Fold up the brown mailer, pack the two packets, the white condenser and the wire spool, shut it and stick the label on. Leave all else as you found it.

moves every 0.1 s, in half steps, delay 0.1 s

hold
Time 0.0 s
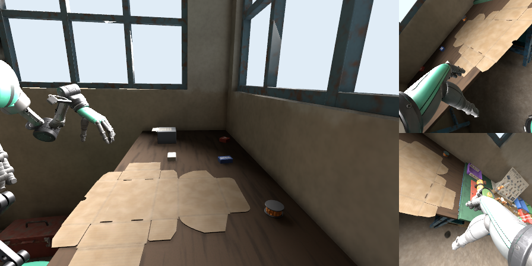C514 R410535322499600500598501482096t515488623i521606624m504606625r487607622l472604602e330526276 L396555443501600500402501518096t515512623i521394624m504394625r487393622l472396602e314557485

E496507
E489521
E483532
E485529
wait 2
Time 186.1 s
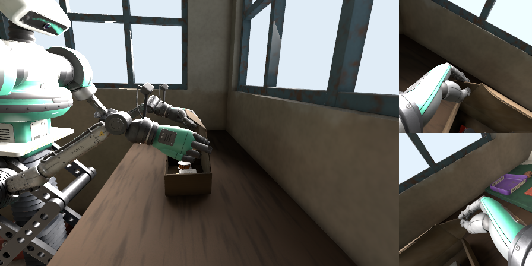C514 R504538379560547564574497433000t516546622i526555627m506562624r490540565l479539558e384558347 L501539453566549443434502425000t514459623i524449626m506441624r490460561l479460555e385548504

R476522533502532502500t501503499i496488496m500499500r500500497l501501497e476510543 L478504467500466496500
R476522543502530500500t500494502i498492497m500504501r500500497e480508541 L478506457498470494500t504492497m500506497r500499497l500500498
R477522551502526498500r500500497l500500498e484504535 L481508447496474494500
R483518553502520496500i497490497m500503501r500501498l500501499e493502526 L487510441496478494500
R490512546502516496500t501501500i497492498m500499500r500502499e501500514 L493508446498484494500t504494498i497514495r499499498l500499499e514504457
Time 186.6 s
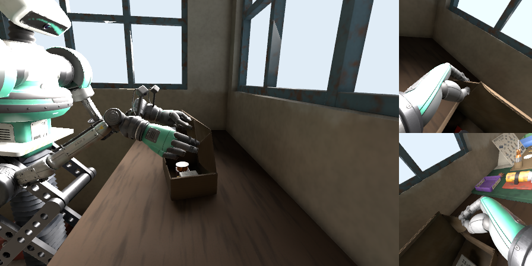C514 R497540385577545545551497414000t515546622i525553626m506562624r490540560l479540554e377560357 L495540448581546464458503409000t514457622i524447626m507440624r490459558l479460552e383555488

R495508528502508498500m500499500r500502500l500501501e504500506 L498506462500492496500e515498481
R499504512i498495498r500501501l500500501e502498500 L501504480e510498493
Rt502505499m500499500 L500504492500500500500e502498496
Rt502507498m500498500r499500500 Lt504491497i496511495m499504498r500499500l500499500
Rt503509497i499497498m500498499r499500499l500500499
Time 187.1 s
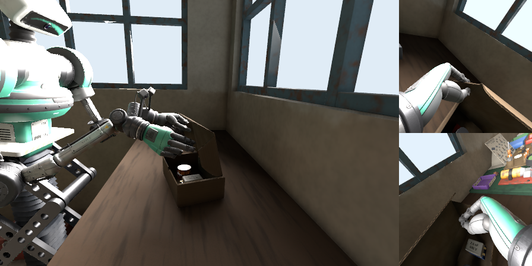C514 R496542391581543539545497411000t513543623i524548625m506562624r490542560l479541555e378560359 L494540441585543470466503406000t514459623i525449626m507441623r490458556l478459551e385556482

Rt503510496m500497499r500501498
Rt503510496i498496498m500497499r500501498l500500498
Rt503503500i499500500m500501501r500501497l500501498
R498500498t503500500i500503501m500503501 Lt504492497i497509496
R484492491t503497501i501504501m500504502r500500501l501500500e495500480 Lt502497499i499504498m500502499
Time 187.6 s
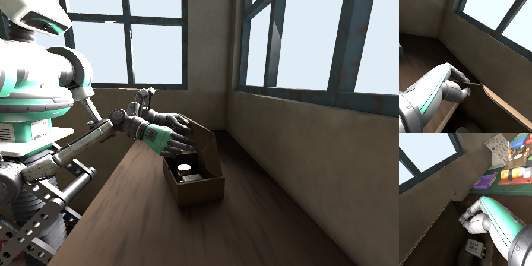C514 R496542391581543540545497411000t512545623i523547625m506558623r490542558l478541553e378560359 L494541441585543470466503406000t514459623i524449625m506441623r490457556l478458551e385556483

R469480482t502489501i502511501m500505501r500499504l501498503e492500458 Lt500501500i500499500m500499500
R473470473500494500500t501483501i503516501m500506501r500497506l501498506e503494438 Lm500499500
R490466467498488500500t501485501i500515501r500498507e511490435 Lt500502500i500499500m500499500
R508466462496480500500i499513500e517486435 L496502502504506502500t500503500i500498499m500499499
R518468459496476500500t501496500i498505499l500500502e517482433 L489502509508514502500t500505500i500496499m500496499
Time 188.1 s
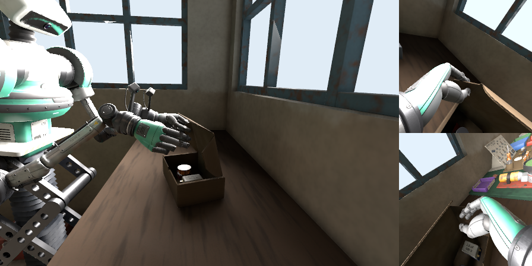C514 R491536386580543542549496413019t514530624i525562626m506566625r490540563l479539557e378559348 L494541440585543470466503406003t514460623i524447626m506438624r490457556l478458551e385556483

R524478455496472500500l500500502 L485502515510518503500t501510501i499489499m500489501r500502504l500500503
R524490453496470500500i500500499r500500501 L485502515512518501500t501510501i499484499m500488501r500501504l501502505
R523508451496470502500 L485500515512518501500t501508501i499484499m500492502r500502507l501503506
R522522453496472500500 L485500515512518503500i499489499m500499501l500502503
R524532465496478500500 L489500511508514502500i499495500m500503501r500501505l500500502
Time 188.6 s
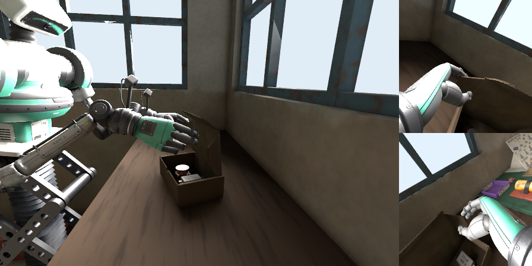C514 R496533376567545559569494427026t515526624i524567625m506567625r490540566l479539560e380552329 L490541443580547463453511413028t515471624i524431624m506426625r490459561l478460556e381554493

R523536479496482500500 L496500504502506500500i500503501m500504500r500500502l500500502
R517526489 Li501506501m500504499r500500502
R506512494500496500500 Li501506501m500504499l501501502
R500502500 L500498500i500504500r500500501
hold
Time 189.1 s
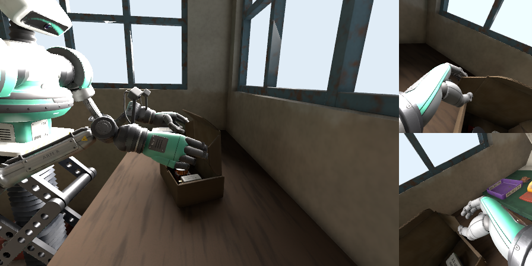C514 R501540370558546566578492437026t515526624i524567625m506567625r490540566l479539560e380547320 L489542445577549460447513416029t515473624i524431625m506429625r490460565l478461559e380553497

hold
hold
R527498519504496504500t500504500i500496500m500495500 L502496504496502502500t500497500i500504500m500501500
R552498541508492508500t500505500 L505492510494504504500m499500500
R552506545i500496500m500495500 L507492514492506506500t500497500i500505500m500499500
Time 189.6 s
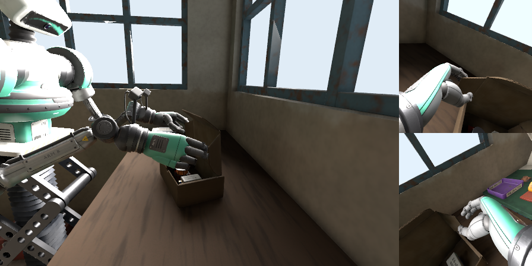C514 R502540372557546568578493438025t515527624i524567625m506566625r490540566l479539560e382547321 L489541445577549459447512416027t515473624i524433625m506430625r490460566l479461559e380553497

R534514536502498504500t500504500i500496500m500495500 L507492514492506506500t500497500i500498500m500499500
R517512521t500504500i500496500m500495500 Lt500497500i500497500
R505506510t500504500i500496500m500495500 Lt500497500
Rt500504500i500495500m500494500 Lt500497500
R500502500t500504500i500495500m500499500 L500500500t500497500
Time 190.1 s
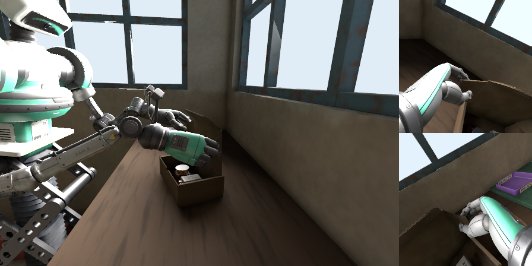C514 R510542380554547570580497440010t515534624i524560625m506558626r490540566l479539560e391548327 L490540447574549453444506418022t515468624i524433625m506429625r490460566l479461559e380552499

Rt500504500i500495500m500501500 Lt500497500
Rt500504500i500495500 Lt500497500
R496498502500504500500t500504500i500499500 L502498502498502500500t500497500
R492498504500506500500i500501500 L506498506498504500500t500497500
R486500507500510500500t500509497i499494498m500494498r500500499l500500499e487512515 L513500511500508500500t500497500
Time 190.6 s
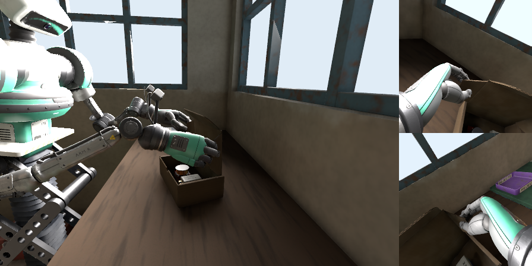C514 R510542380554547570580498439003t516538625i524555626m506558626r490540566l479539560e391548327 L491540447573549453443506418018t515464624i524433625m506429625r490460566l479461559e380552500

R480500509500516498500t501517492i497488495m500490495r500500497l500500497e483518525 L517500515500512500500t500497500
R475500511500520498500t503524488i496483493m499487493l501500497 L521500517500516500500t500497500
R471498513500522500500r500500497 L523500519500516500500t500501500i500501500
R471498515500522500500i497484493m499491495r500500497l501501498 L523498519500516500500t500495498i500504499m500504499r500500499l500500499e510476537
R471500517500522500500m500491496l501500498 L523500517500516500500t501486494i499508498m500508498r500500497l500500498
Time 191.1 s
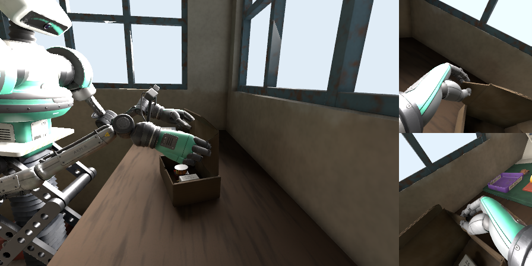C514 R506542381564546561570497429000t516542623i523555626m506554624r490540563l479539557e386553335 L495540450568549445435506425015t515461625i524433625m506429625r490460566l479461559e382548506

R471502519500520500500i496483493r500500497l500500498 L523500517500516500500t503476490i498512497m500512496l501500497
R473502519500520500500t502523489i495484493r500500497l500500498 L523498517498516500500t502480491r500500497
R475502517500518500500 L519498513498514500500t502487495i499505499r500500497l501499497
R479500515500516500500r500501497l500501498 L517498513500512500500t502487494i500506498m499507497
R483500511500512500500e495502516 L514498509500508500500t503485493m499508497r500500497l500500498
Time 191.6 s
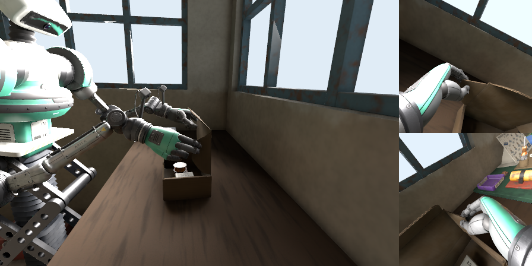C514 R499542385575546548555497417000t516542623i523555626m506554624r490540559l479540554e381558347 L500540453559549436424505435000t515453621i522440624m507436624r490460562l479461556e384543513

R490500507500508500500e502498500 L510498507500506500500t503484492i499507497m499509497r500500497l500500498
R494500504r500501499l500501498e504498494 Lt503483492i499508498l500500498
Lr500499498l500499498
R500498500500500500500 Lr500499498
R500498500r499501499 Lt504482491i499509496m500510496l500499499
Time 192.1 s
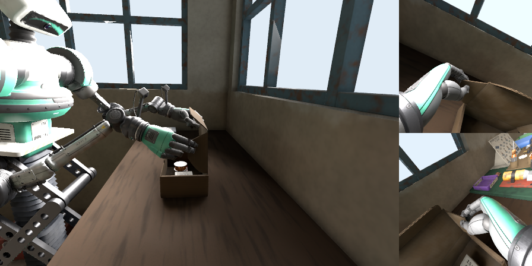C514 R497542386578546543550497413000t516542623i524555626m506554624r490541557l478541551e381558348 L502540455556549433421505439000t515452621i523441624m506436624r490460559l479460553e385540515

Lr500499499l500499499
R498500502 L498498498500498500500
R496500502502498500500 L490500495498492502500
R494502504504496500500 L480500493496486504500i498509497r499499499l500499499
R494502504 L475500489498480504500
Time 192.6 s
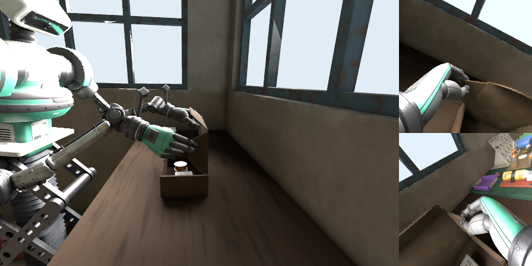C514 R497542386577546543550498413000t516542623i524555626m506554624r490542556l478542551e381558348 L502540455557549434423504437000t515452621i523441624m506437624r490459557l478459551e385541515

R494500506 L473502485500476502500
R493500510500500500500 L471502478500466500500e493538444
R493502512500502498500 L471504472500458500500e500540428
R495502512e500500502 L476504467498460498500
R495502512500502498500e506498492 L478504465498468498500
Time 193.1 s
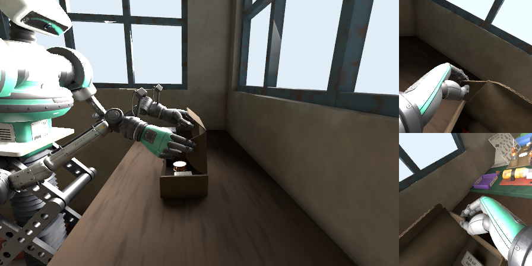C514 R495542388578545544550498413000t516541624i524555626m506554624r490542556l478542551e379559349 L496540452572549451442503419000t515452621i523440624m506437624r490458556l478458551e383549503

R495502512e509496488 L482504465498474498500
R495502514500502498500e509496490 L486504467498480496500
R497502512t501524489i496482492m499492496r500501500 L491502472498486496500t503483492i499512496m499507498r500499499
R497502510 L493502476
R498502508 L497502484498498498500
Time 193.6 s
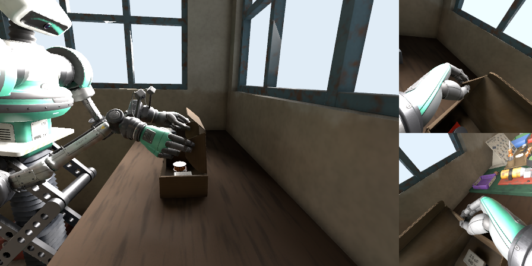C514 R494542389580544541547498412000t517540624i523556626m506554624r490542556l478542551e381558347 L492541446583546467462503408000t516452622i523439624m506440623r490458556l478458551e383555489

Lm500504499
L500500494500502500500
hold
Rt500524489 L502500496t501481490
L502500494
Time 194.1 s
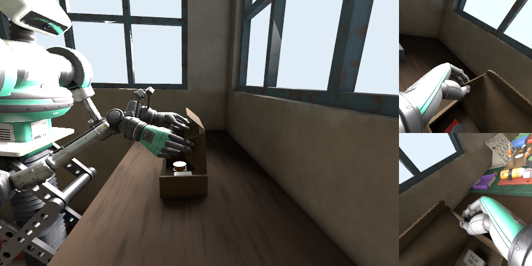C514 R494542390580544541547497412000t516540624i521556626m506554624r490543556l478542551e381558348 L491541445583545468463502407000t517453622i523439625m506440623r490457556l478458551e383555488

R496504508 L497502486500498500500
R491504510500500500500 L493504476500494498500
R489506511500502500500 L491506472500494496500
R489506513500502498500 L493506472502496496500
R489508511 L493506476502498498500
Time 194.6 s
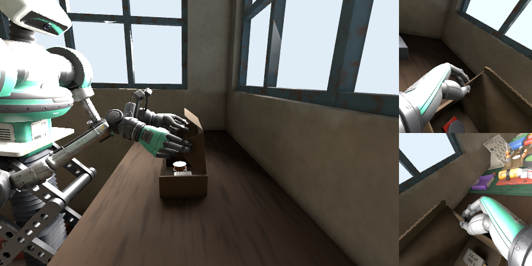C514 R493543390581543539545497411000t516540624i521556626m506554624r490543556l478542551e380559349 L490542442586543473468503405000t517453622i523438625m506440623r490457555l478458551e383556484

R487510509498498500500 L491508478502500498500
R487512509498496500500t499524489m500492497 L491510482504504500500t499481490i498514495m500504498
R487514509498496500500i499482493 L491510485504506500500
L493508488
hold
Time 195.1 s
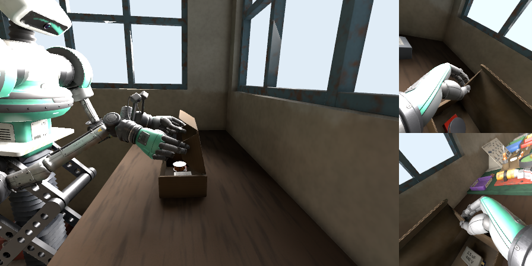C514 R490544390583542537543494410001t516540624i523557626m507555625r490543556l478542551e377559349 L488543440587542476471507405001t517453622i523435625m506439624r490457555l478458551e382557482

R500504508500494502500 Lt498482491
hold
R495506510t498524489i497483493 L499506490
R486516509498494500500 L487516489504508500500
R472528509494492496500 L475526489506510496500
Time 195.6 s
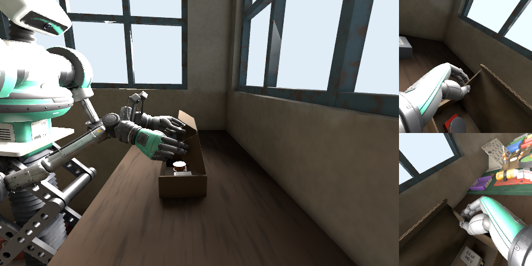C514 R490545390583542537543494410001t516540624i524557626m507555625r490543556l478542551e376559348 L488543440588542476471507405001t517452622i523435625m506439624r490457555l478458551e382557483

R468534506492490494500 L468534490508512496500e472500533
R472536507492488496500 L472536491508512496500e476498533
R478538507492488496500 L476538491508510496500e476498529
R482540505492488498500 L478542491508510498500
R484542505492488500500 L480542493508510500500t498483491m500504499
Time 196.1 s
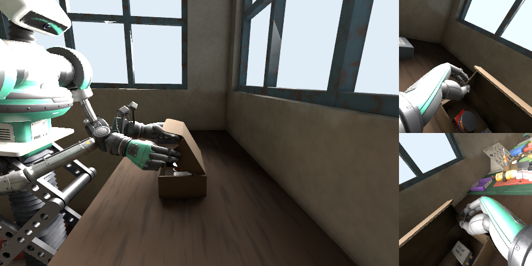C514 R483552389584539538546486413001t516540624i526559627m507554625r490543556l478542551e368558342 L481550440589539475467515407001t517452622i523434625m506439623r490457555l478458551e375557489

R488544503492490500500 L484544495506508500500
R490544503492490500500e489492475 L486546497506508502500
R494542504494490500500 L490544497506508502500
R498530504496492502500 L496530496i498520494
Lt498483491i498519494
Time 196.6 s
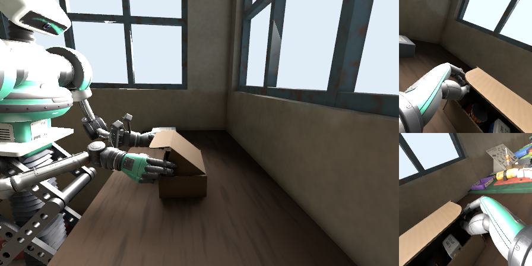C514 R480561388583538540550480416001t516540624i526559627m507553625r490543556l478542551e363557337 L477559440588539474464521409001t516453622i523434625m506439624r490457555l478458551e370556493

Li498518495m500503499
R502506508
Rt499518493i496485495m499496498
Rt499506498i499495499m500498499 L502508494
Rt500499500i500501500m500501500 L502508496
R502504506t500499500i500501500m500502500 L502506498
